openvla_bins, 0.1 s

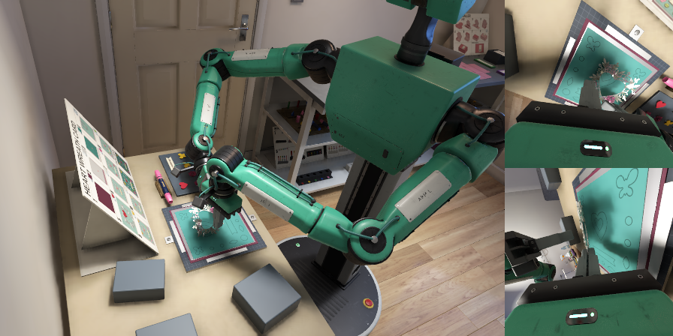R -100 118 1062, 32 89 -33, -31 43 85, 1. L -95 150 995, -14 77 62, -70 -52 49, 0. Base. Camera 1666, 14 -78 -62

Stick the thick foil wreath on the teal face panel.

129 132 127 128 128 128 0 127 134 132 128 128 128 1 128 128 128
